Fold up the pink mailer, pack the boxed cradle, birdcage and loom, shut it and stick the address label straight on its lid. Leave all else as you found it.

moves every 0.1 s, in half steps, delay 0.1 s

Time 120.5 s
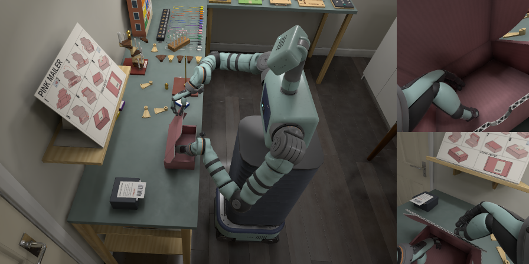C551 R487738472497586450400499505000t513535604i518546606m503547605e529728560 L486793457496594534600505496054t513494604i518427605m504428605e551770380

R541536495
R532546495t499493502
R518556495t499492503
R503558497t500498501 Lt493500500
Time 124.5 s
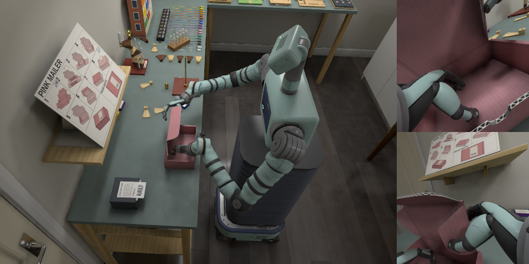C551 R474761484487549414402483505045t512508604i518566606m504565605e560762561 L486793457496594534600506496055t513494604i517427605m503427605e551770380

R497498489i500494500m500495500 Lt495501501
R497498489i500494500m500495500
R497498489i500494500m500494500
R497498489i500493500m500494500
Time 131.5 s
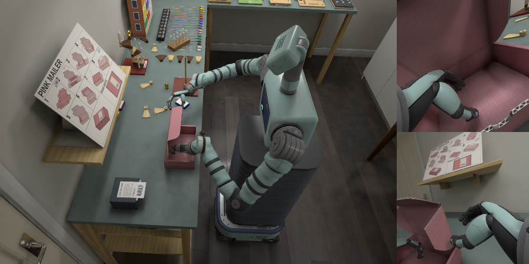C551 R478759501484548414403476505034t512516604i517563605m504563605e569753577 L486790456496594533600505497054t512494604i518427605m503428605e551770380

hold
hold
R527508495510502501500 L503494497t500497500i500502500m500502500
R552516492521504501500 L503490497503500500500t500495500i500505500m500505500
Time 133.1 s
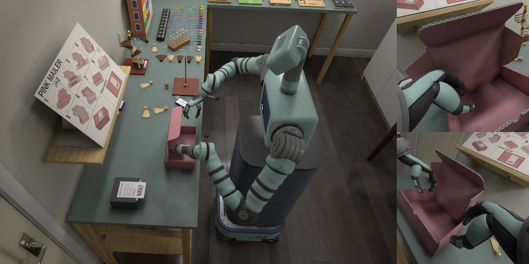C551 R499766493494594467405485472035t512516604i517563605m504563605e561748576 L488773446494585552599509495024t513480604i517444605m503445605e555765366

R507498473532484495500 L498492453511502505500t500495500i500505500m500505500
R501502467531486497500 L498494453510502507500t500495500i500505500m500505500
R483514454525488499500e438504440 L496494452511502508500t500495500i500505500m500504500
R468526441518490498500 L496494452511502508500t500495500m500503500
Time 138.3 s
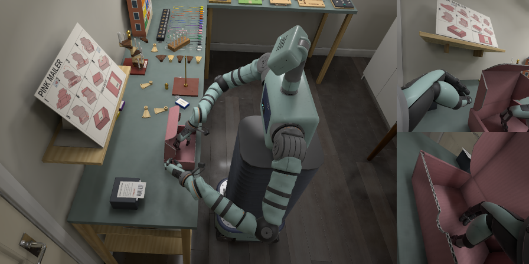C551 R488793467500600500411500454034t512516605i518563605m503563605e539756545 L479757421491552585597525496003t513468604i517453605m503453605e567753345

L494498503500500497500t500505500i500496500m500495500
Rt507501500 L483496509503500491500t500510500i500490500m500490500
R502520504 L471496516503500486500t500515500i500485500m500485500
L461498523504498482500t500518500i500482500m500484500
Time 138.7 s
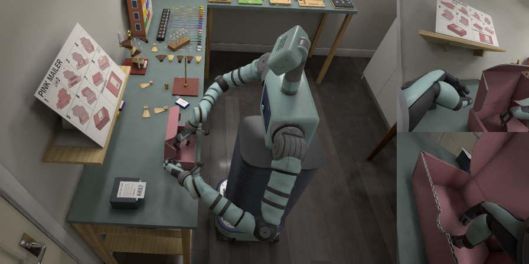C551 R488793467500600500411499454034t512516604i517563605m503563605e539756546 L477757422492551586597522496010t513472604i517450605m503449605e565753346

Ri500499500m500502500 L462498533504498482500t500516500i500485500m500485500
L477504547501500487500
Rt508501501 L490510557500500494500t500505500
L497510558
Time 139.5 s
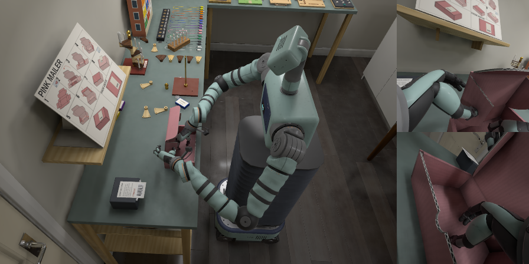C551 R488793467500600500411500454035t513516605i518562605m504564605e539756546 L470760440498550587600509496050t512492604i518430605m503430605e551757358

Rm500500501
hold
Lt501500500
Rm500499500 Lt501499500i500504500m500505500
Ri499500500 L500500506i500505500
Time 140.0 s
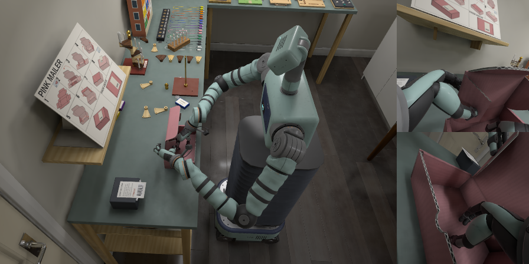C551 R488793467500600500411500454035t513516605i518562605m504563605e539756546 L470760442498550587599509497050t512492604i518430605m503430605e551758360

L500500508m500505500
L499498510i500505500m500505500
Rm499499501 L497498509i500505500m500505500
L497498509i500505500m500505500
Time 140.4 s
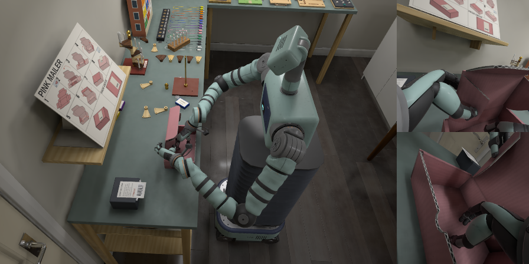C551 R488793467500600500411500454035t513515604i517562605m504563605e539756546 L470760444498550587599509497044t512492604i518436605m503436605e550759360

Ri500501501 L500498508i500505500m500505500
Rt507503501m500499501 L500498508i500506500m500505500
Rt507503500 L499498510i500506500m500505500
Rm500499500 L499498510i500506500m500505500
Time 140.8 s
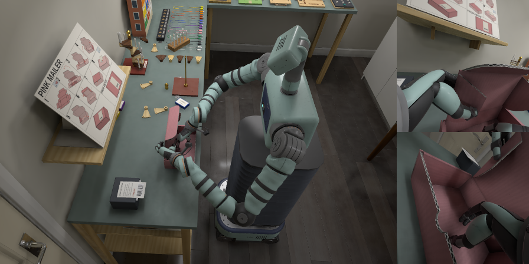C551 R488793467500600500411500453034t513516605i517562606m504563606e539756546 L470760445498550587599509497036t512492604i517443606m503443605e550760362

Ri501501500 L499500510i500506500m500505500
Rt506503500i501502500m499498500 L499500510i500506500m500505500
L499498507i500506500m500505500
Rt506503500 Li500505500m500505500
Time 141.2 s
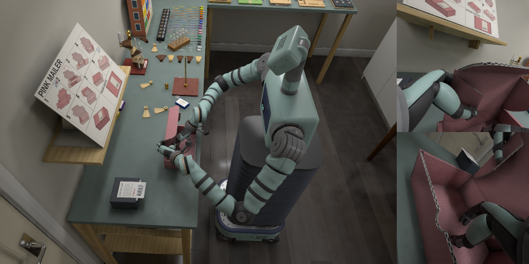C551 R488793467500600500411499454034t513516605i518562606m503563605e539756546 L470760447498550587599509497031t512492604i517449606m504448605e549760363

Lt501488500i500506498m500502499
Rm500499500 Lt502475496i499512494m500505497
Rt506504500 Lt503464491i499518491m500508495
Lt503471491i499517491
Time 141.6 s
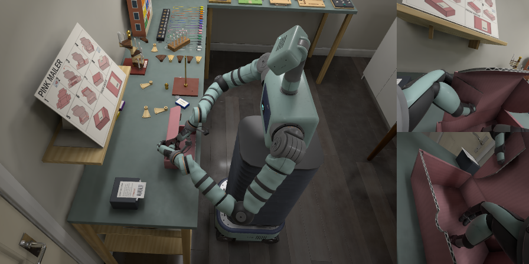C551 R488793467500600500411500454034t513516604i518562605m503562605e539756546 L470760448498550587599509497006t513475603i517458603m503455603e549760364

Lt502482494i499517493m501509498
Rt505503500 Lt501489497i499516494m501507499
Li499515494
L500498497
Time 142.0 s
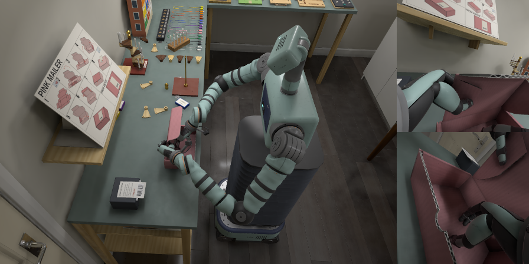C551 R488793467500600500411500454034t513516604i518562605m503562605e539756546 L470760447498550587599509497004t513476604i518460604m504458603e549760363

Rm501500500 L500496497i499510495m499503499
Lt501487496
Rt504504500i500501500 L500498497t501490497i500508496m500502499
Lt501490497i501509496m500503498
Lt501491498
Rt504503500 Lt500495499i500504498m500501499
Lt499500500i499500500m500499500
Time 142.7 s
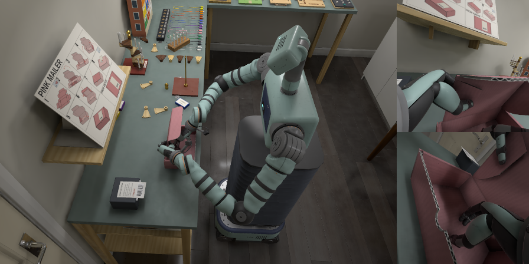C551 R488793467500600500411500454034t514516604i518563605m504562605e539756546 L470760447498550587599510497005t512476604i517460604m503458604e549760363

Rt503503500i499501500 Lt500501500i499499500
Rm500501501 Lt500501500i500498500m500498500
Ri499500500 Lt500502499i499498499m500498500
Rt503503501 Lt500503499i499496499m500496500
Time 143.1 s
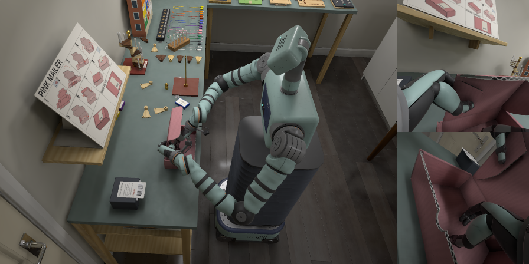C551 R488793467500600500411500454034t513516604i518563605m504562605e539756546 L470760447498550587599509497010t512479604i516457604m503456604e549760363

Rm500501501 Lt500508500i499485500m500487500
Lt501511501i500481500m500483501
Lt501510500i502480500
Rt503502500 Lt501507500i503491501
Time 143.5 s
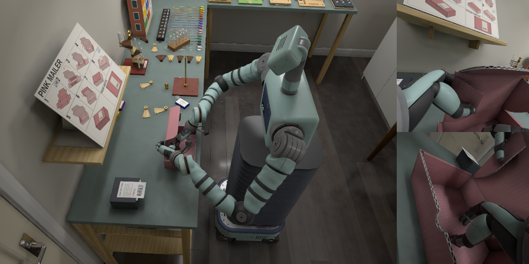C551 R488793467500600500411500454033t513517605i517563605m504562605e539756546 L470760447498550587599509497034t512489604i515442604m503442605e549760363

Ri501500501m500501501 Li502498501
Lt501501500i501502501
Ri501500501
Rm500502500 Lt501498500
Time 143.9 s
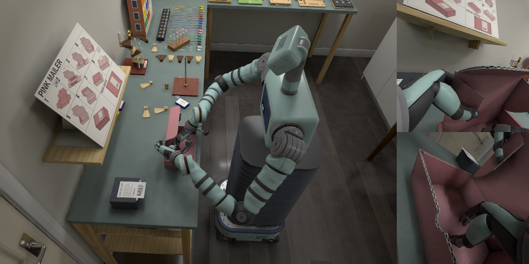C551 R488793467500600500411500454033t513516605i517563606m504562605e539756546 L470760447498550587599509497044t513494604i517437605m503438605e549760363

Ri501500500 Lt501497501
Rt503502500 Lt501496501
Lt501496501
Lt501496500
Lt501496500
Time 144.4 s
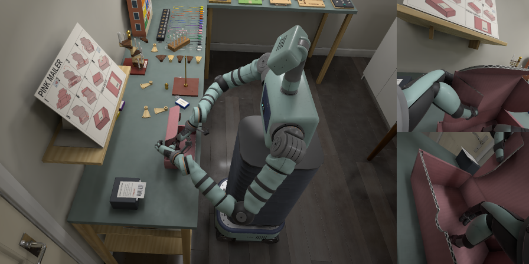C551 R488793467500600500411500454034t513516604i518563605m504563605e539756546 L470760447498550587599509497041t513491605i517437605m503438605e549760363

hold
Rt502502500 Lt500497500
Rm499500500
hold
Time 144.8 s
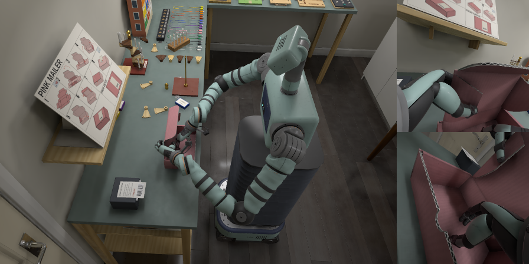C551 R488793467500600500411500454034t513516604i518563605m503563605e539756546 L470760447498550587599509497039t513489605i517437605m503438605e549760363

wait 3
Rm501500500 Lt499498500
Rm501500500
Rm501500501
hold
L500498497
L500498494
Rt501503501 L501500487t500499499
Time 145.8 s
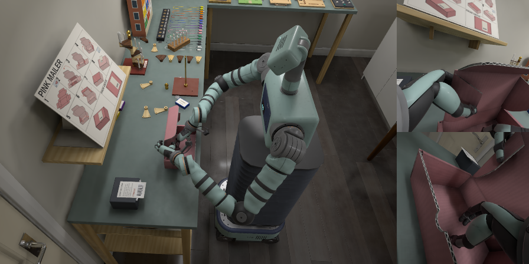C551 R488793467500600500411499454034t513516604i518562605m504563605e539756546 L470760446498550587599509497038t512488605i517437605m503438605e549760362

L502500480
L505498472
L505496463
Rt501502500 L505492449t500500501
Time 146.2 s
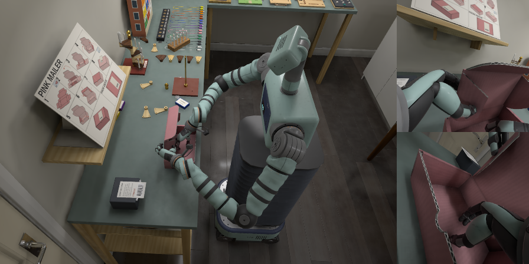C551 R488793467500600500411500454034t513516605i518563605m504563605e539756546 L471760441498550587600509497038t513488604i517437605m503438605e551759359

L503490433
L504490435
L503490448t500498500
L502494469t500497500
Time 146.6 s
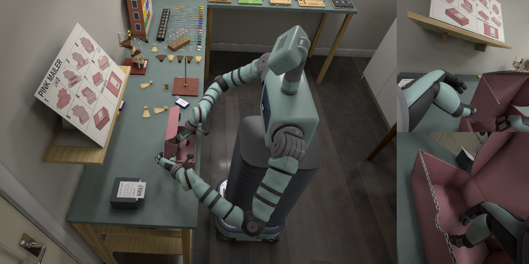C551 R488793467500600500411500454034t513516605i518562605m504563605e539756546 L472758427498550587599509497038t512488605i517437605m503438605e557751348

Lt500496500
hold
hold
hold
hold
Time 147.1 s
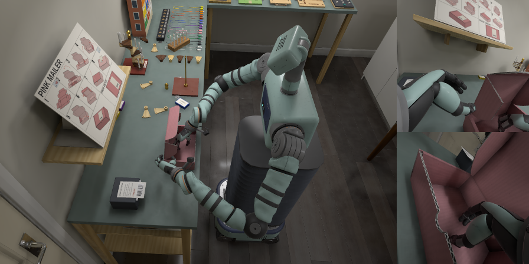C551 R488793467500600500411500454034t513516605i518562605m504563605e539756546 L472758425498550587599509497034t513484605i517437605m503438605e557751348

hold
Ri500501500 L497500503
Rm499500500
Rt501502500
Rt501502499
hold
R503516503t501498500i500505500m500504500
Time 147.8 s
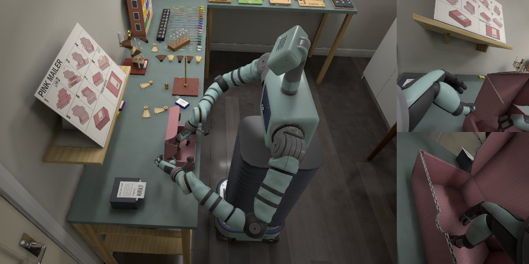C551 R488793467500600500411500454034t512516604i518562605m503562605e539756545 L472758425498550587599509497034t513484605i517437605m503438605e557751348

R503504503t501492500i500512500m500512500
R504484504t501483500i500520499m501518500
R506452506t501475499i500524499m501525499
R512424511t500479498i500516499m501520499 L504496501
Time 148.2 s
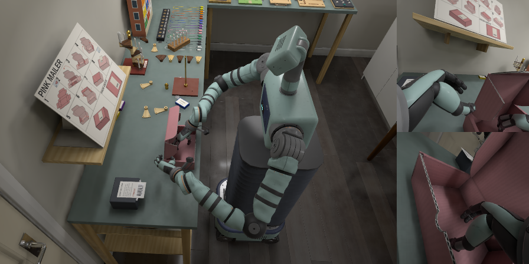C551 R488789468500600500411500454066t513501604i518581605m503580605e538755546 L471758425498550587600509497034t513484605i517437605m503438605e557751348

R524416518t500488499i500506500m500511500
R540422525i500503500m500503501
R563442535i500501500
R573462551m500499500
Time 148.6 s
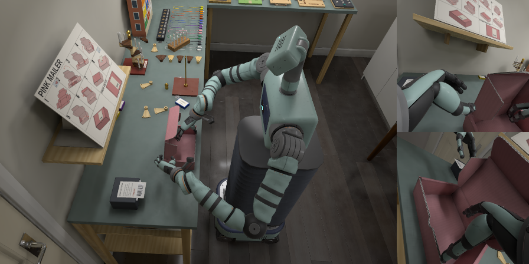C551 R495774472499600500411499454080t513489603i518589604m504591605e537751550 L472758425498550587599509497034t513484605i517437605m503438605e557751348

R560480574
R539490593500502497500
R526496600500510497500
R519500599501520499500
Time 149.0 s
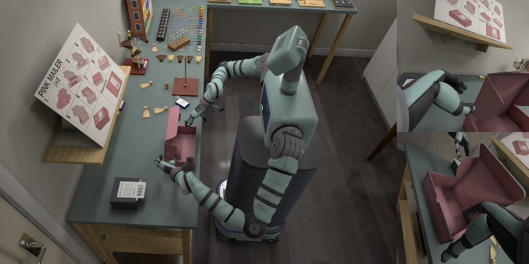C551 R506770488500600499410499456080t513489603i518589604m504590605e546748566 L472758425498550587600509497034t513484605i517437605m503438605e557751348

R510504587501530499500
R506506578501536499500
R504506573500538500500
R503506572501536501500
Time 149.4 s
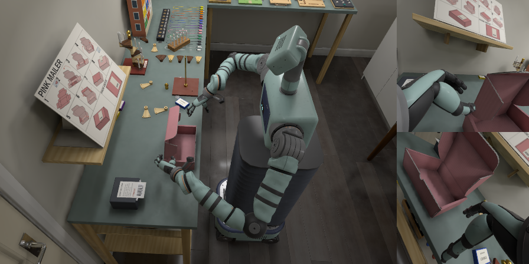C551 R508772509500600499402500481080t513489603i518589604m504590605e562742581 L472758426498550587600509497034t513484605i517437605m503438605e557751348

R503506572503536500500
R503504572501536499500
R501504568500538500500
R497506564501538501500
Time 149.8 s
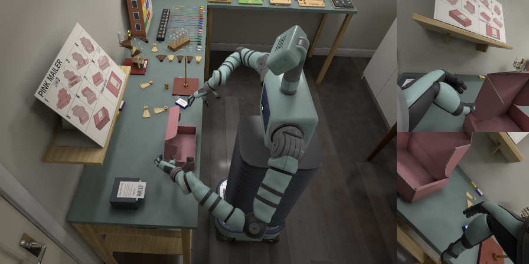C551 R508773525500600499400500510080t513489603i518589604m504590605e570737587 L472758426498550587600509497034t513484605i517437605m503438605e557751348

R488506558501536501500
R480504553500536500500
R470502543501536499500
R457502533501536499500
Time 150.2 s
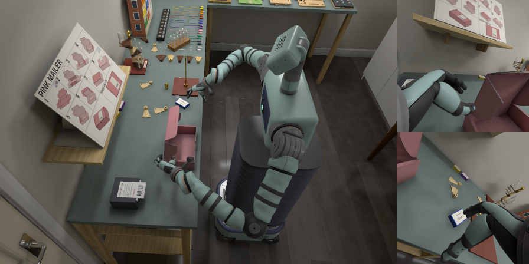C551 R504775536500600499406500534080t513489603i518589604m504590605e573736588 L472758426498550587600509497034t513484605i517437605m503438605e557751348

R445502522501536501500
R442502514501534501500
R451500508501528501500
R465498505501520501500
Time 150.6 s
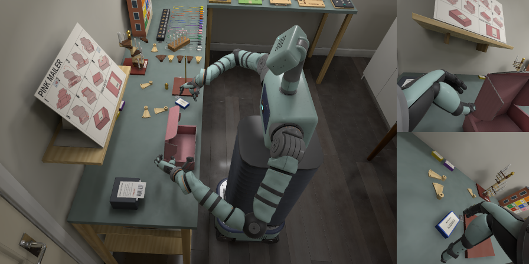C551 R491776541500600500420500559080t513489603i518589604m504590605e561741582 L471758426498550587600509497034t513484605i517437605m503438605e557751348

R484498502
hold
hold
hold
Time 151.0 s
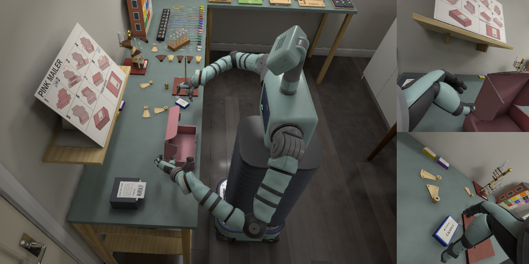C551 R489776541500600500422500563080t513489603i518589604m504590605e559741580 L472758426498550587600509497034t513484605i517437605m503438605e557751348

hold
hold
R500496500
R501496501
hold
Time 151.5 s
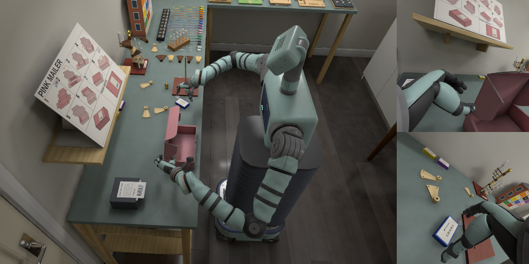C551 R488776542500600500422500562080t513489603i518589604m504590605e559741580 L472758426498550587600509497034t513484605i517437605m503438605e557751348

hold
R496512504
R487530510
R483544514
R483552514
